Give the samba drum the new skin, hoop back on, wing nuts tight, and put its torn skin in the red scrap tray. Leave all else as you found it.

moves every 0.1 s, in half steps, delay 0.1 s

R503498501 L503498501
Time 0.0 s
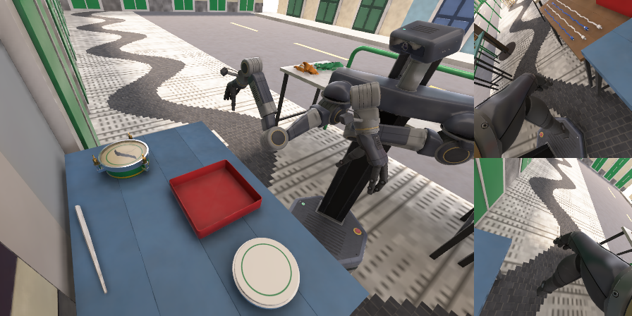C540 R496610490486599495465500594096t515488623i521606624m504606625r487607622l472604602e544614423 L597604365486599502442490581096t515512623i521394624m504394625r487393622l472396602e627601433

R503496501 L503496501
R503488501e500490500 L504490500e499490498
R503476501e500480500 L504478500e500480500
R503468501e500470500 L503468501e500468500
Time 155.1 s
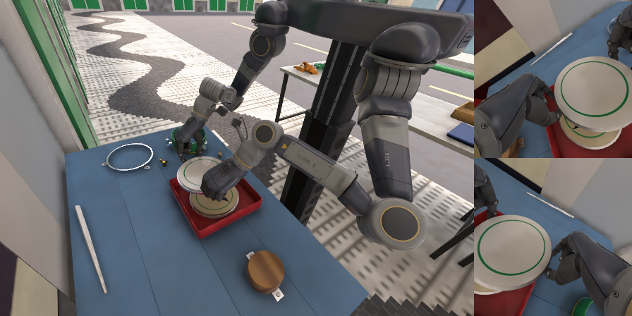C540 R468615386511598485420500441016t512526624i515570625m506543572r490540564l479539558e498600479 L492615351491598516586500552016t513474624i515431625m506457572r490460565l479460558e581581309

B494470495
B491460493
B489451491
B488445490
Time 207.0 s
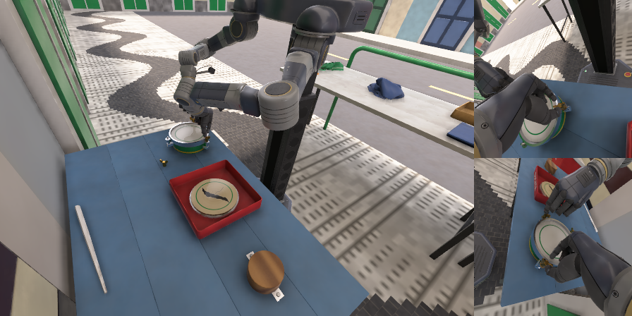C540 R455615465500600501520501402006t515532624i515563625m507544573r490540564l479540558e456569567 L475615430500600500487500401007t515469624i516438626m506456574r490460566l478461559e532551363

R502498499497406499500 L503498501500406500500e554456479
R504498498499422498500 L501498502501424502500e526436485
R503498501500434500500 L501498502501436502500e512448492
R501500502500440500500 L504500503500440500500e516496497
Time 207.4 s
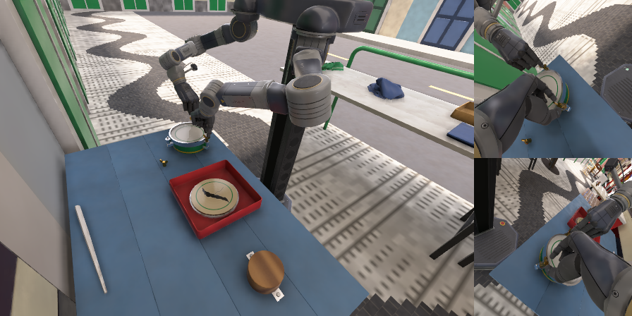C540 R455615465500600500578500437006t515532624i515563625m507544573r490540564l479540558e445564554 L476615429500600499553499415007t515469624i516438626m506456574r490460566l478461559e543541358

R501500502500438500500 L504500505502438499500e534562502
R503500501500436500500 L501498502500434500500e540604510
R504500498501434502500 L499498498498432501500
R502500499501424502500 L499500498498422501500
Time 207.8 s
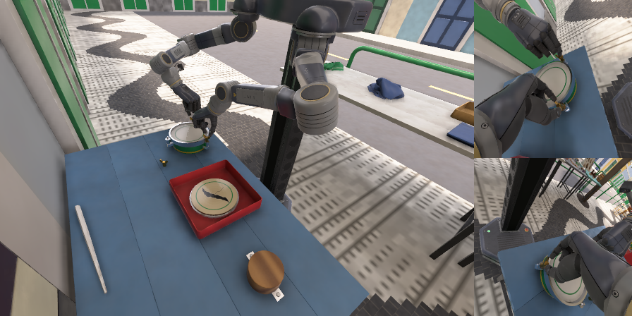C540 R455615465501600500598499480006t515532624i515563625m507544573r490540564l479540558e439561542 L476615430501600500585499448007t515469624i516438626m506456574r490460566l478461559e550551359

R501500502500406500500e481474412 L498498501498404501500
R501500502500394500500e480452406 L498498501498394501500
R503500501500392500500e482424405 L500500500498390501500
R503510501500432500500e491442434 L503512501498428501500
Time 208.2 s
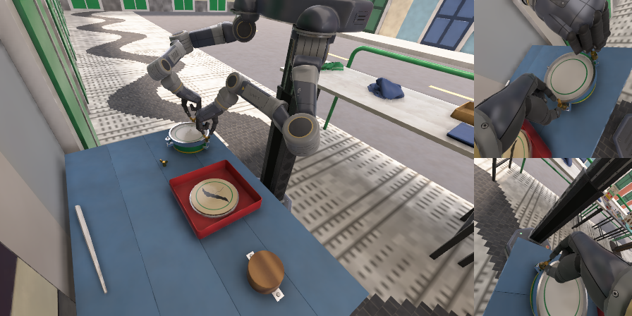C540 R455615465500600500589500546006t515532624i515563625m507544573r490540564l479540558e435554524 L476615430500600501599500514007t515469624i516438626m506456574r490460566l478461559e547574369

R501528502500492500500 L503530501497490499500
R501528502500546500500 L502530499497546499500
R502514504500586500500e503526567 L503514501499586498500e550418432
R501502502498602501500e508530591 L504502503499602498500e538384427
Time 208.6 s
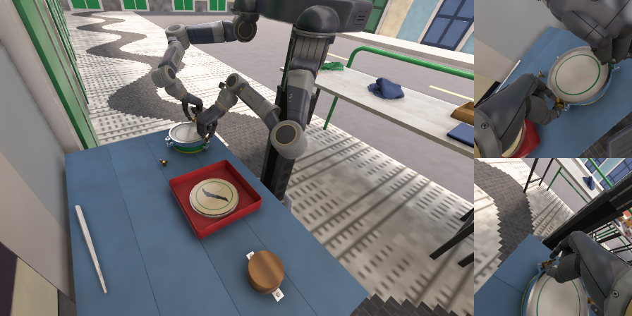C540 R455620465500600500581500559006t515532624i515563625m507544573r490540564l479540558e434550519 L475619429500600500596500529007t515469624i516438626m506456574r490460566l478461559e545579372

R501498502498602501500 L504500503500604500500
R501498502500592500500 L504500503503592501500t499499500
R501498502499570498500 L501498502503570501500
R503498501497554499500e516508552 L501496502503554501500e452388492
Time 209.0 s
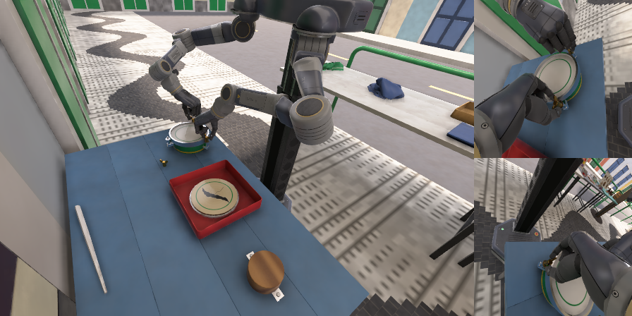C540 R455620465500600501599500489007t514531624i515563625m507544573r490540564l479540558e437556538 L476620430501600499590499457008t515469624i515437626m506456574r490460566l478461559e549553359

R503498501500548500500 L501496502502550499500t499499500i500502499
R503498501500548500500 L499498498500548500500e469460506
R503500501500552500500 L500498500501552502500e507542501
R503498501500558500500 L504498503501558502500e519588502
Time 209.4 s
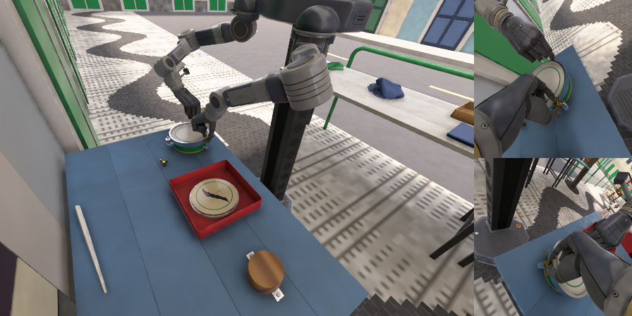C540 R455620465500600500587500451007t514531624i515563625m507544573r490540564l479540558e441558549 L475620429501600499567499426008t515470625i515438625m506456574r490460566l478461559e540534359

R503498501500560500500 L504498503500562500500t499498500e505594511
R501500502500564500500 L504498503500566500500
R501500502501574502500 L504498503502576499500
R501500502501582502500 L502498504500584500500e431512523
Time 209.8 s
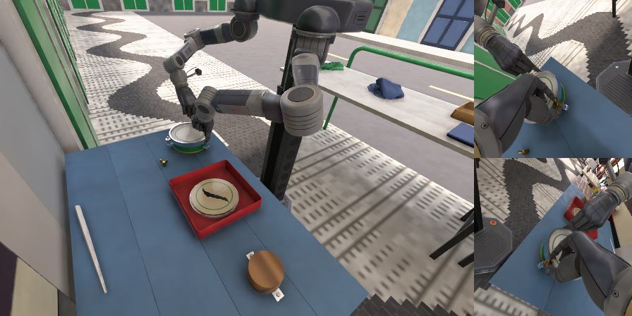C540 R455620465500600500557500418007t514531624i515563625m507544573r490540564l479540558e446558561 L476620429500600500527500404008t515469625i515437625m506456574r490460566l478461559e541551360

R501500502500584500500e540530539 L501498502500586500500
R503498501500582500500e551564529 L502498499500584500500
R503498501500584500500 L503498501500582500500t499498499
R503500501500588500500 L503498501498586501500i500502500e421488544
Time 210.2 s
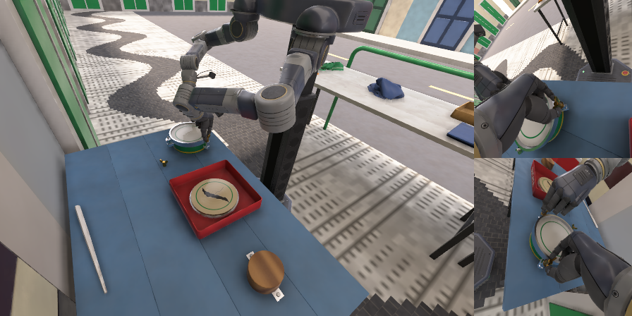C540 R455620465500600501499501400007t514531624i515563625m507544573r490540564l479540558e455564569 L476620430500600501465501406007t515469625i515437625m506456574r490460566l478461559e526552366

R502500499501594502500 L504500498498592501500
R499498498501600502500 L504500498500600500500e417472559
R497498499501604502500 L502500499500602500500
R501500502501574502500 L502498499500570500500e452480543
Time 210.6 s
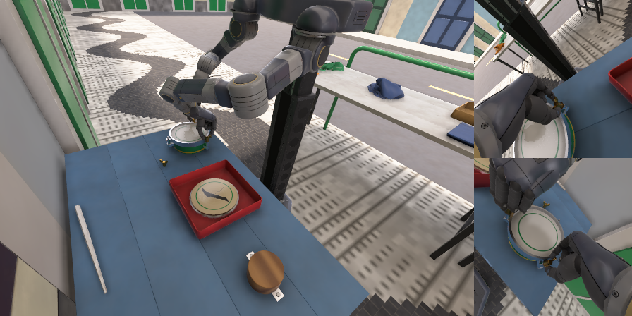C540 R455620465501600500434500425007t514531624i515563625m507544573r490540564l479540558e468586562 L476620430500600500413500451007t515469624i515438626m506456574r490460566l478461559e509549377

L502498499500528500500
R503500501503506501500
hold
hold
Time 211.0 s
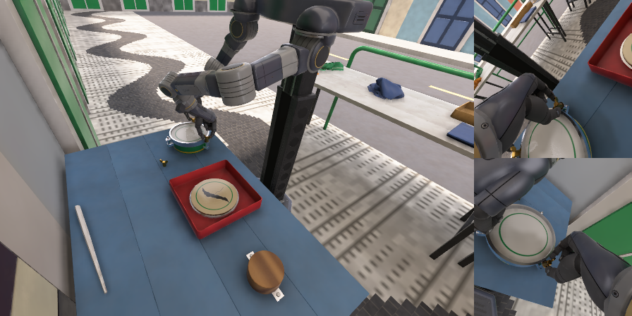C540 R455620465500600499413500450008t514531624i515563625m507544573r490540564l479540558e473595553 L476620430500600500402501481007t515469624i515438626m506456574r490460566l478461559e503546382

R501500502500510500500 L501480497500496500500t499501499i500499499
R501500502500522500500 L496464495500488500500t499503500i500497499
R503500501503526501500 L489470490498464501500i500497499
R503500501503524501500 L482486484500436500500i500497500e528500471
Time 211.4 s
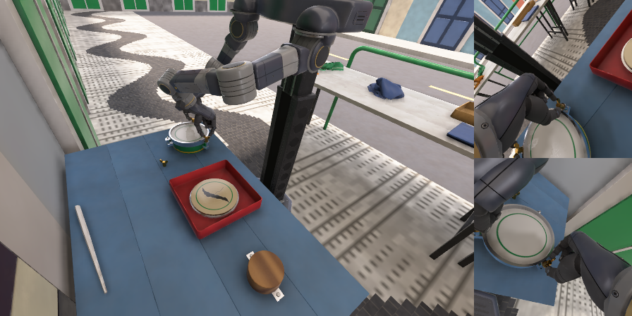C540 R455620465500600499410500457008t513531624i515563625m507544573r490540564l479540558e474597551 L475616429500600500403500477008t514469624i515437625m506456574r490460566l478461559e504545381

R502500499500516500500 L474496477500418500500t501502500e542506463
R502498499500504500500 L468498475500408500500t501501500i500499501e553508457
R503482501500484500500 L467498476501406502500e557512458
R503464501498470501500 L468498475501406502500e563514459
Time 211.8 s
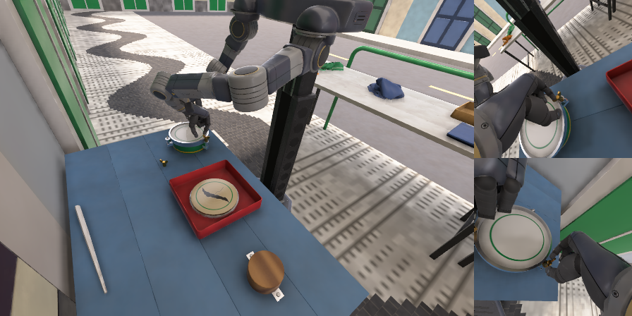C540 R455620465500600500405500468008t513531624i515563625m507544573r490540564l479540558e476599546 L469614425501600500432500427012t515472624i515434625m506456574r490460566l478461559e512546373

R503462496495474498500t502498500i500502500 L468498475500406500500e564510463
R504472494492484493500t501492500i500508500m499500501r500500501l500499501 L468498475500406500500e562500467
R504486489485484487500t500488500i500511500r500500502 L468498475500406500500e557492471
R502494486479480483500l500500501 L467496476498406501500e552484475
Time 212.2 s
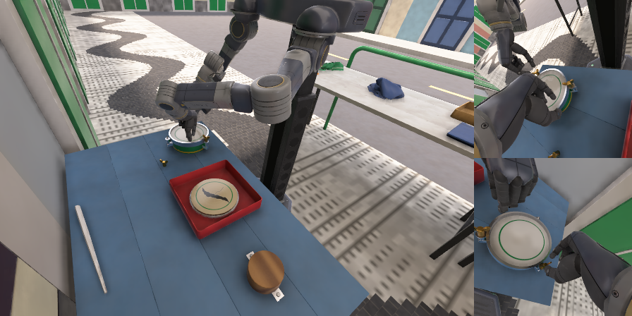C540 R455613464503600497412501452011t515529624i515565625m507544573r490540565l479539558e473597549 L461614419501600500497500400012t515472624i515434626m506456574r490460566l478461559e526547365

R504500485476476482500m500500501l500500501 L467498476498404501500e542472480
R504500485476476482500 L467498478501408502500e526454485
R500500487480480485500e516496524 L473496480501422502500e506436495
R501500488483484488500e515492517 L477498484498436501500e485422505
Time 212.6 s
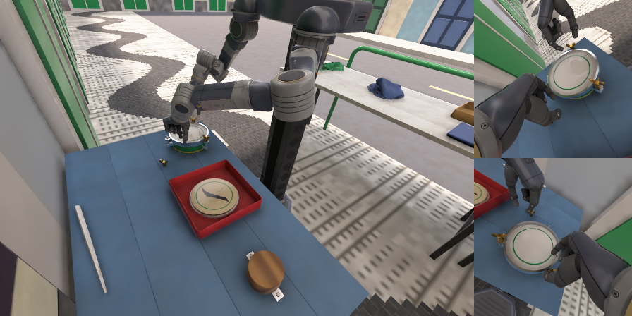C540 R456612460517597483422503437024t515520624i515574625m506543574r490540566l479539560e477596557 L454614413500600500563500423012t515472624i515434626m506456574r490460566l478461559e535540360

R501500488486486489500 L480498485498440501500e465408519
R503500492487488491500 L483500488500446500500e455410530
R502500495489492492500 L485498492501454502500e464440526
R502500495492492493500 L486498493501456502500e481484511
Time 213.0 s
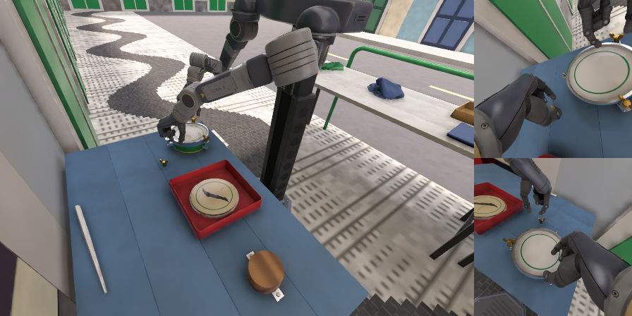C540 R457612457528593474430501429024t515519624i515574625m506543574r490540566l479539560e479594560 L449614410501600500591499458012t515472624i515434626m506456574r490460566l478461559e529521364

R504500494492492493500 L487498491500456500500e499530494
R504498494493494494500 L485502487500450500500e508572485
L478508482500430500500e499596489
R502500499e499498498 L472516478500416500500e473588508
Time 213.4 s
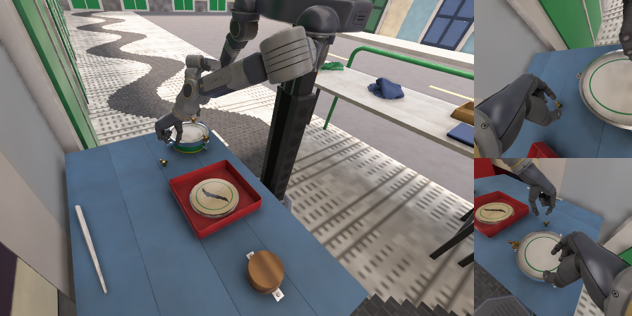C540 R457612456534590471434501425024t515519624i515574625m506543574r490540566l479539560e479594561 L446614408501600500599499486012t515472624i515434626m506456574r490460566l478461559e528526364

Re499494503 L472532478499416503500e452570525
L477544484498428501500e445558534
L484540490498444501500e454544533
L490528494498462501500
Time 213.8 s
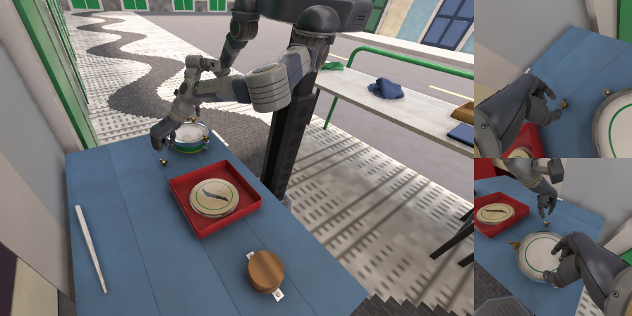C540 R457612455534589471434501425024t515519624i515574625m506543574r490540566l479539560e479593561 L439620403500600500587500549012t515472624i516434626m506456574r490460566l478461559e520542368

L498514496500482500500
hold
hold
hold
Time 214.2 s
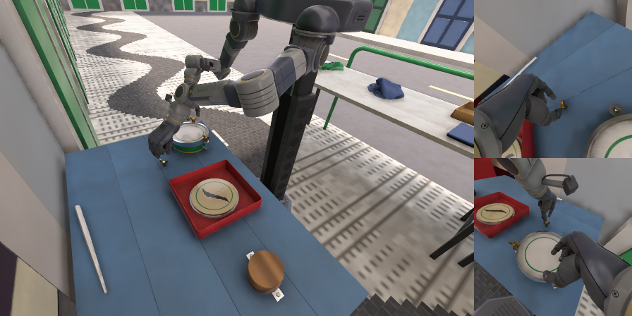C540 R457612455534589471434500425024t515519624i515574625m506543574r490540566l479539560e479593561 L438624402500600500577500563012t515472624i516434626m506456574r490460566l478461559e516546371

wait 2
R503498501 L500498500
hold
R502498499 L500498500
hold
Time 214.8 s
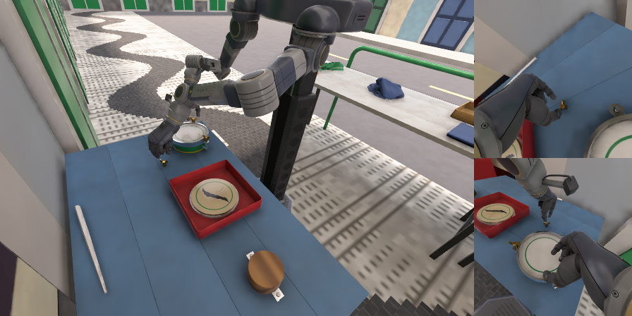C540 R457612455534589471434500425024t515519624i515574625m506543574r490540566l479539560e479593561 L438624402500600500578500563012t515472624i516434626m506456574r490460566l478461559e516546371

hold
L503516501500496500500
L503530501500492500500
L503532501
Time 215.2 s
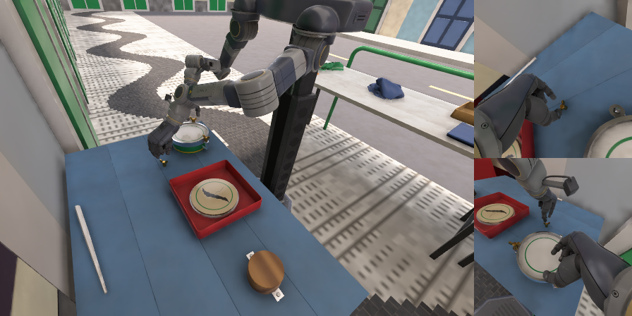C540 R457612455534589471434500425024t515519624i515574625m506543574r490540566l479539560e479593561 L438626402500600500577500564012t515472624i516434626m506456574r490460566l478461559e516547371

L502528499
R503498501 L502526499e493512508
L503522501
L503512501
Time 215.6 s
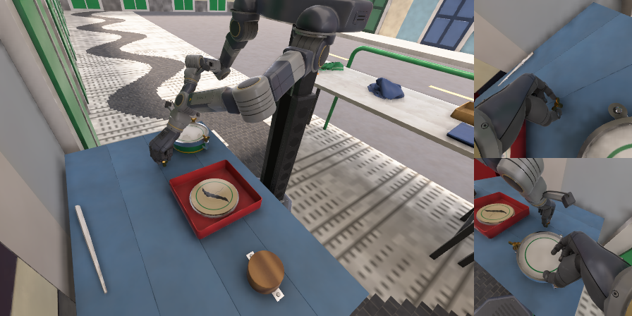C540 R457612455534589471434500425024t515519624i515574625m506543574r490540566l479539560e479594561 L438633402500600500576500566012t515472624i516434626m506456574r490460566l478461559e515551373

L503504501
hold
hold
Lt500496500i500504500
L500500500498504501500t500495500i500505500
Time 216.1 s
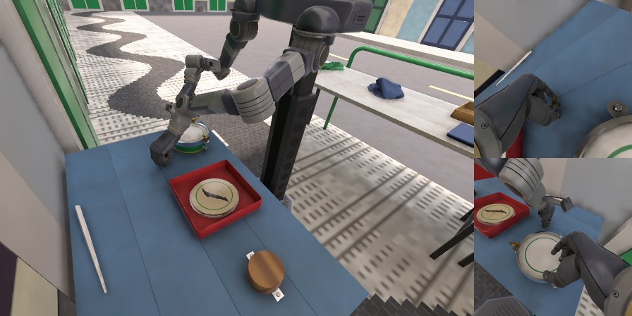C540 R457612455534589471434500425024t515519624i515574625m506543574r490540566l479539560e479594561 L438634402500600500575500566012t515472624i516434626m506456574r490460566l478461559e515552373

Li500505500
L503500501500504500500t500496500i500506500
Lt500496500i501506500
Lt500496500i501506500
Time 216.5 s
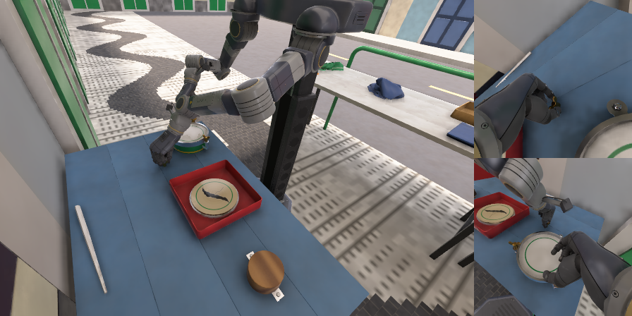C540 R457612455534589471434500425024t515519624i515574625m506543574r490540566l479539560e479594561 L437635402500600500577500564004t515467624i516440626m506456574r490460566l478461559e515552373

L502498499t500497499i501505498
Lt501490497i502510496m500500497r500500498l501500498
R502502499 L502496499t502484494i503516493r500500497
R503520496 L503476501t502482494m500500497r500500497l501499497
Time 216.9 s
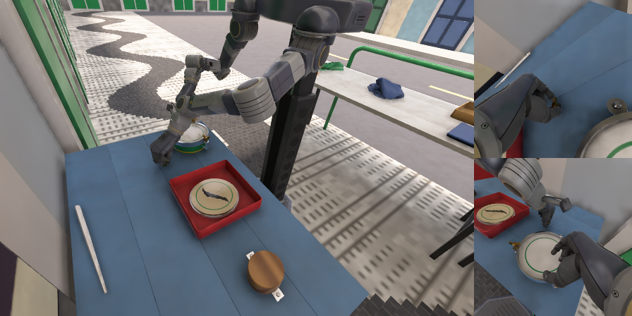C540 R457612455534589471434500425024t515519624i515574625m506543574r490540566l479539560e479594561 L438635402500600500577500563002t515467625i516443626m506456574r490460566l478461559e515552373

R504536494 L503454501t502482494i502516494m500500497r500500497
R505542491 L503440501t502483494m500500497r500500497l501499498e502464490
R505540491 L502434499m500500497r500500497l500500498e502458490
R502530495 L501430502m500500497r500500497l500500498e501460493
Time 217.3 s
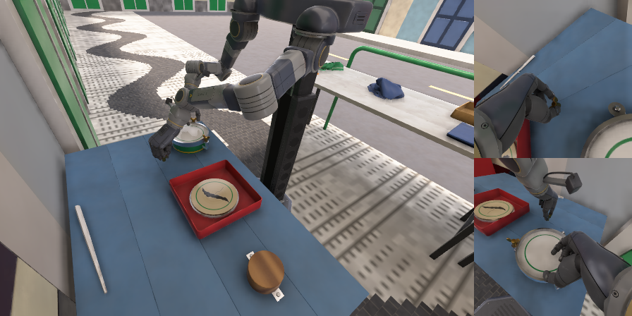C540 R457619454534589471434501425024t515519624i515574625m506543574r490540566l479539560e482595560 L438626402500600500577500563001t515465624i517443626m506456570r490460562l479460556e516548371

R502520499 L501434506500498500500e500468496
R503516501 L499450527500482500500t503484494i502517493m500500497r500499497l500499498e475482516
R503520501500498500500 L495466551500460500500e442496545
R503522501t499500501 L490476578500442500500m500500497l500499498e416506575
